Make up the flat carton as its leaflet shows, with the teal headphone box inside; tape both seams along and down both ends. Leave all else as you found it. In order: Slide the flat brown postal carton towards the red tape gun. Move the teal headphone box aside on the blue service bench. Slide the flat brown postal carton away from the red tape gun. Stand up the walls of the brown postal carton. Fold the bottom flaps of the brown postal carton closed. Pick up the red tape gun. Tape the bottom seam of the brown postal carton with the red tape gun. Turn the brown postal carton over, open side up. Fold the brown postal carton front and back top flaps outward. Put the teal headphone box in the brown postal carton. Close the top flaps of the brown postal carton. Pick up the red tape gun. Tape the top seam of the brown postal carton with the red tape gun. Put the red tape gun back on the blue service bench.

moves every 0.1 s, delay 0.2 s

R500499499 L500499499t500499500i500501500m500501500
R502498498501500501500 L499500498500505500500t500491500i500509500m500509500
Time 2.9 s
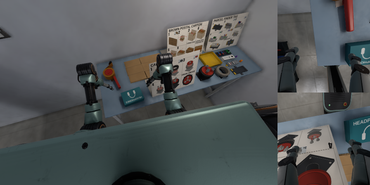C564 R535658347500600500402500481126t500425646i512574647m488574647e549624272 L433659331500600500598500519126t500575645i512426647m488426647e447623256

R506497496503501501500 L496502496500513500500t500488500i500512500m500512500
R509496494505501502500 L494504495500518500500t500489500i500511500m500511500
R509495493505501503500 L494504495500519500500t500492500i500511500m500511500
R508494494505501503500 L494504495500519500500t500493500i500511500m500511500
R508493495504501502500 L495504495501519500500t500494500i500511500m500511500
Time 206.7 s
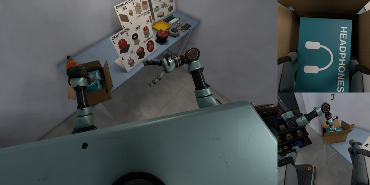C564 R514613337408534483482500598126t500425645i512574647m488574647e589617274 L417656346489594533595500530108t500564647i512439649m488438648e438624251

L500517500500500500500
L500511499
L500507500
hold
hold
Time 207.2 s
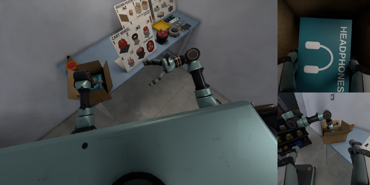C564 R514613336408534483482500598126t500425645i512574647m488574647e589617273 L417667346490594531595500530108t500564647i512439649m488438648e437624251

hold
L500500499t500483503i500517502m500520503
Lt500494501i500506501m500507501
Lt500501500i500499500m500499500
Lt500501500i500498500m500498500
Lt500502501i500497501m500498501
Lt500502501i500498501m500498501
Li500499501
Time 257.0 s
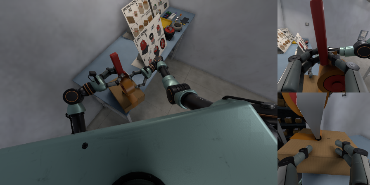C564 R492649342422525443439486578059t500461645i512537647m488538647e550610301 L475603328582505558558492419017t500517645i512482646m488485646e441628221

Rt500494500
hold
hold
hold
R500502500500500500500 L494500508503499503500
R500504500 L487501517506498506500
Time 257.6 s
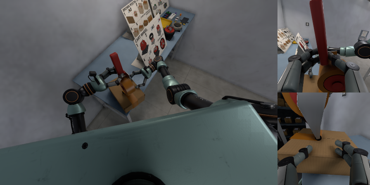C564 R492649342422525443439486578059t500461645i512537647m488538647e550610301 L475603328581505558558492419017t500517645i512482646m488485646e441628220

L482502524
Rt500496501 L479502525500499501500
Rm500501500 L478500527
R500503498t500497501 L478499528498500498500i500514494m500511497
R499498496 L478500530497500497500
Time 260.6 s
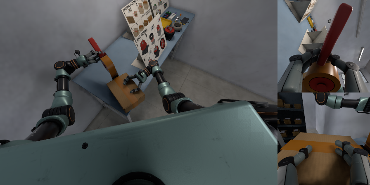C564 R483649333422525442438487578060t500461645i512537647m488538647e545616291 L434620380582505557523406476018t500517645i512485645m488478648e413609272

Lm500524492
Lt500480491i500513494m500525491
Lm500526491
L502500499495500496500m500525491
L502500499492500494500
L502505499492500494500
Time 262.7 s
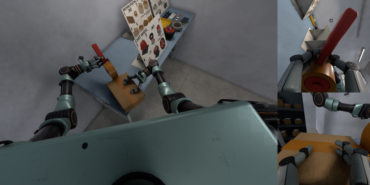C564 R483649332422525442438487578059t500461646i512537647m488538647e545616291 L437628376582506558526408473019t500516645i512485646m488475648e414612269

L507494491508501506500t500483492i500512495
L503498496
hold
Rt500501500
R501505500t500501499 L501500499500500499500t500481491
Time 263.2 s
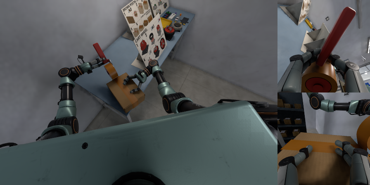C564 R483649333422525442438487578059t500461646i512537647m488539647e545616291 L441624372581506558537418457019t500517645i512485646m488476647e416617261

R505493503503502500500 L501498499505500503500
R509479506504503500500 L501494499511500508500
R515470503506506500500 L501486499514500510500
R518472495506509498500t500499501 L502477498514500510500
R513482492504507499500 L502466497513500509500
L501457497512500508500
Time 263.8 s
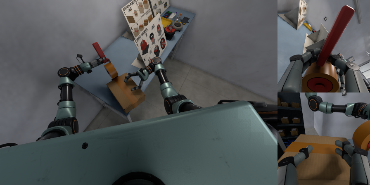C564 R486642334420528447442484580058t500462645i512537647m488538647e549618286 L441622371580506559545428447018t500517645i512485646m488477647e416617259

L499451499510500507500
L499453501508500505500
L500470500504500503500
hold
hold
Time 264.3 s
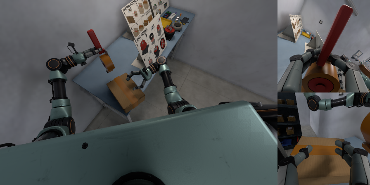C564 R489638333417531454447482583059t500461646i512537647m488538647e552621281 L441601371579506560554448434018t500517645i512485646m488478647e413615260

hold
hold
hold
R500500500 L502498499
hold
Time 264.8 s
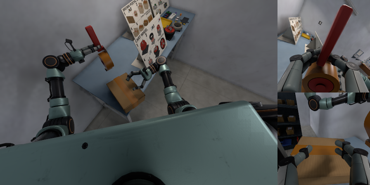C564 R489638333417531453447482583059t500461646i512537647m488538647e552621281 L441598371579506560554449433018t500517645i512485646m488478647e412615260

L502498498
hold
hold
hold
R513488501498505498500 L483507507502498506500
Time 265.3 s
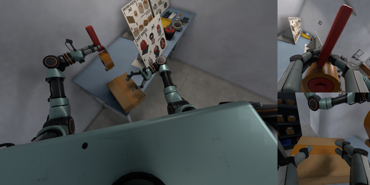C564 R489638333417531453447482583059t500461646i512537647m488538647e552621281 L441598371579506560554449433018t500517645i512485646m488478647e412615260

R526476503496511497500 L465515516503495511500
R532471503495513497500 L457519520504493514500
R531470503494513497500 L457519520504493514500t500481492i500510496m500524489
R531470503494513497500 L458518520503493514500
R531469503495514497500 L457519521503493514500
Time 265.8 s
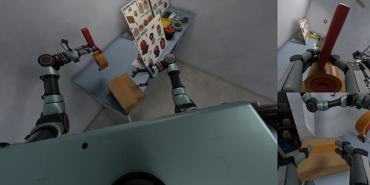C564 R498629335412532464459489590059t500461646i512537647m488538647e562623278 L427605378574514566566462435017t500517645i512486645m488480647e408611263

R531469502495513498500 L457519521504493514500
R529471502495512498500 L460518519503493514500
R519482501496508499500 L476510511502495509500
L492502503
hold
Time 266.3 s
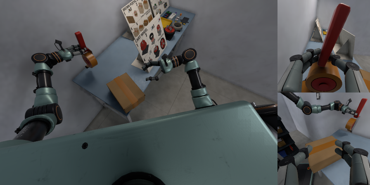C564 R513614337408535482480499598059t500461646i512537647m488538647e585619274 L405616389560527575580484442017t500518645i512486645m488480646e402603271

R500499499
hold
hold
L502497498
L502496498
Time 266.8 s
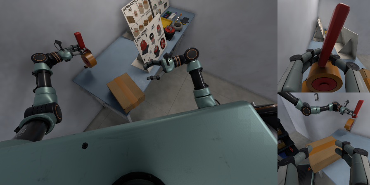C564 R514614337408534483482500598059t500461646i512537647m488538647e588618274 L404617390559527576580485442017t500518645i512486645m488481646e402602272

hold
L500497498
hold
hold
L500497499500504504500
L499498500500508507500
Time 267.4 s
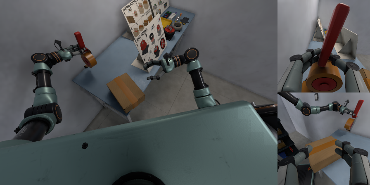C564 R514614337408534483482500598059t500461646i512537647m488538647e588618274 L404616390559527576580485443017t500518645i512486645m488481646e402602272

L500508500500506505500
L502520499499503503500t500480491i500509497m500523490
L510521498498505507500
L518514499497508513500
L522512498495510516500
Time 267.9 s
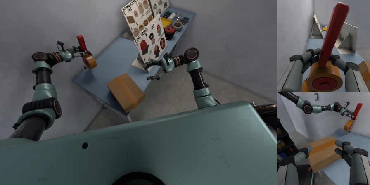C564 R514614337408534483482500598059t500461646i512537647m488538647e588618274 L405622390563532570576491436017t500518645i512486645m488481646e402598276

L523513497495510516500
L521514496495511516500
L521517495495511516500
L519517495496510516500
L518518493496510516500
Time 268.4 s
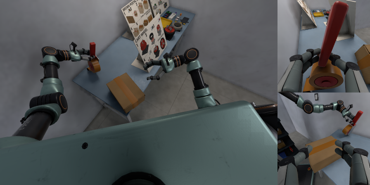C564 R514614337408534483482500598059t500461646i512537647m488538647e588618274 L416631389563555555563505423017t500518645i512485645m488482646e408597282

L516516492495511516500
L516515491494511516500t500480491i500508498m500521491
L515515491494511516500
L513515490495510515500
L511515489495510515500t500480491i500507498m500519492
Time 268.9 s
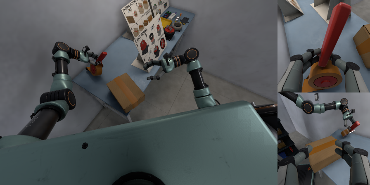C564 R514614337408534483482500598059t500461646i512537647m488538647e588618274 L424641385552576538544515411017t500519646i512486645m488482645e416597286

L510516488495510515500i500506498
L509517487495510515500t500481491
L507518487495510515500m500518493
L506518487494511516500
L504518486494511516500t500479491
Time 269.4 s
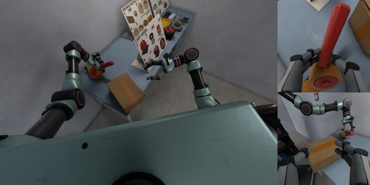C564 R514614337408534483482500598059t500461646i512537647m488538647e588618274 L429651380535591524522517404017t500519646i512486645m488483645e425599288

L502517486495510515500
L501518485495510515500
L499518484495511515500
L497519484495511516500
L495518485496510516500
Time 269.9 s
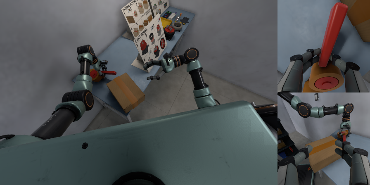C564 R514614337408534483482500598059t500461646i512537647m488538647e588618274 L430662373510599511498511401017t500519646i512486645m488483645e434601287

L495517485496510515500
L496510490497506509500
hold
Lt500482492
hold
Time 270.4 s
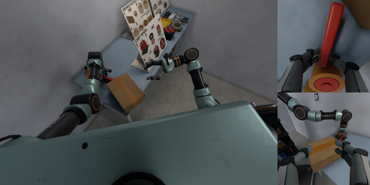C564 R514614337408534483482500598059t500461646i512537647m488538647e588618274 L428670367489599504481502402017t500517645i512485646m488482646e441604285

hold
hold
L498499498
L497500498
hold
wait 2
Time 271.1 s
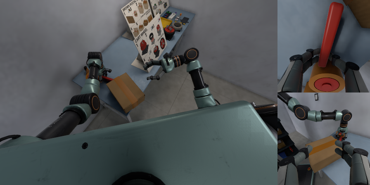C564 R514614337408534483482500598059t500461646i512537647m488538647e588618274 L427670367489599504481502402017t500517645i512485646m488482646e440604285

Lt500490496i500505498m500511496
Lt500499500i500501500m500501500
L499499499501500500500t500501500i500499500m500499500
Lt500503500i500497500m500498500
Lt500503500i500496500m500497500
Lt500508500i500492500m500493500
L500499499t500515500i500484500m500484500
Lt500517500i500483500m500484500
Li500487500m500489500
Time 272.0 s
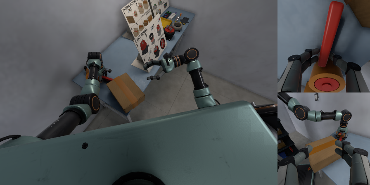C564 R514614337408534483482500598059t500461646i512537647m488538647e588618274 L427670367489599505481503402027t500522646i512480646m488477646e441604285

hold
hold
hold
Li500499500
hold
hold
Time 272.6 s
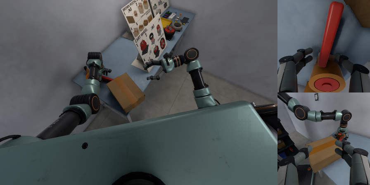C564 R514614337408534483482500598059t500461646i512537647m488538647e588618274 L427670367489599505481503402059t500539646i512462646m488462646e441604285

hold
L500494498
L500482498
L500468499
L500456499
L499455495502502500500
L499465488508505499500
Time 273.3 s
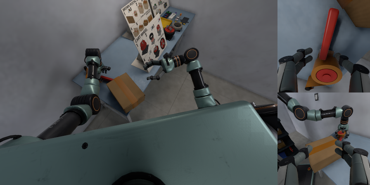C564 R514614337408534483481500598059t500461646i512537647m488538647e588618274 L427661367489599505481503402060t500539646i512462646m488462646e441605284

L499474480512507498500
L498476476514508498500
L498475474514508499500
L499474472514508499500
L500473471514508500500
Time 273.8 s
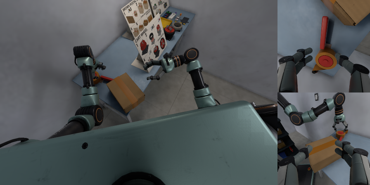C564 R514614337408534482481500598059t500461646i512537647m488538647e588618274 L427644360493597525471522407060t500539646i512462646m488462646e443614273

L500470470515507500500
L500474474512506500500
L499486485
L499497496501501500500
L500500500
